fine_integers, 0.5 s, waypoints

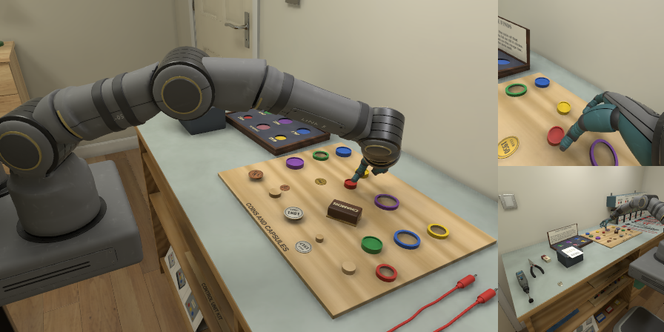R 646 -138 43, -6 42 -91, 99 12 0, 31, tips 16 9 104, 13 70 94, 5 36 62. Base. Camera 130 -636 456, 38 78 -50, 90 -44 0
64620,-13841,4345,-18426,-20847,-4075,3147,1646,891,10352,1261,6968,9378,538,3630,6218,0,0,0

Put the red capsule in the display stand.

64620,-13692,3881,-18446,-20862,-4081,2489,1295,1089,9268,1323,6235,9182,541,3629,6207,-4,14,1
